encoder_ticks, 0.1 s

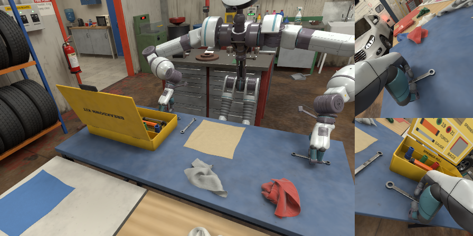R joints 52 73 -48 133 30 -74 75, 562 -325 4, -1 1 -100, 97 -24 -1, 10, tips 24 37 133, 26 80 135, 9 54 93. L joints 100 77 -94 106 53 -42 47, 699 475 0, 0 1 -100, -100 -3 0, 9, tips 24 -37 133, 26 -79 135, 9 -54 93. Torso joints 455. Base. Camera 1564 294 668, -76 -41 -51, -44 89 -7
2641,2874,1505,3563,2391,1203,2896,10,24,37,133,26,80,135,9,54,93,3181,2926,973,3248,2647,1566,2587,9,24,-37,133,26,-79,135,9,-54,93,455,0,0,2048

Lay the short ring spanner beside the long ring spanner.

2635,2873,1502,3560,2383,1208,2899,10,24,36,133,26,80,136,9,54,93,3181,2926,973,3248,2647,1566,2587,9,24,-38,133,26,-79,135,9,-54,93,456,0,0,2048
